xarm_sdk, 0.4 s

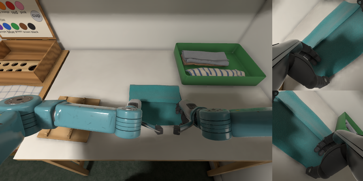R 416 -184 18, 3 0 -100, 100 -2 3, 44, tips 15 18 125, 21 76 125, 4 76 125. L 420 2 17, 3 0 -100, -100 2 -3, 44, tips 15 -18 124, 21 -76 125, 4 -76 125. Base. Head 0 52. Camera 166 0 520, 62 0 -78, 0 -100 0
right.set_servo_cartesian([415.7, -184.5, 17.8, 178.6, -0.1, 89.1])
right.set_gripper_position(386)
right.move_thumb(14.6, 17.7, 124.8)
right.move_index(21.1, 76.1, 125.5)
right.move_middle(3.9, 76.5, 125.5)
left.set_servo_cartesian([419.7, 1.6, 17.0, -178.6, -0.1, -91.3])
left.set_gripper_position(386)
left.move_thumb(15.0, -17.5, 124.5)
left.move_index(21.2, -76.2, 125.1)
left.move_middle(4.0, -76.0, 125.1)
base.move(0.0, 0.0, 0.0)
head.move(0.0, 51.6)

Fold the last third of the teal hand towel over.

right.set_servo_cartesian([415.8, -184.5, 13.8, 178.5, -0.2, 89.0])
right.set_gripper_position(326)
right.move_thumb(15.5, 23.6, 123.7)
right.move_index(21.0, 72.8, 125.4)
right.move_middle(3.9, 74.2, 125.2)
left.set_servo_cartesian([419.7, 1.7, 13.5, -178.6, -0.1, -91.3])
left.set_gripper_position(330)
left.move_thumb(15.0, -23.4, 123.4)
left.move_index(21.2, -73.9, 125.0)
left.move_middle(4.0, -74.6, 124.8)
